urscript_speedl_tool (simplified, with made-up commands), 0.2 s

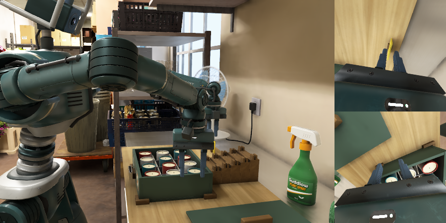R 73 299 760, 0 100 0, -100 0 3, 45. L 209 313 1266, 0 100 0, 98 0 18, 19. Base. Camera 407, 0 16 99, 100 -1 0

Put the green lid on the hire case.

right: speedl(in_tool([0.067, -0.087, 0.014, 0.00, 0.00, 0.72]), a=5)
right: rq_move(150)
left: speedl(in_tool([0.000, 0.000, 0.000, 0.00, 0.00, 0.00]), a=5)
left: rq_move(211)
set_base([0.000, 0.000, 0.00])
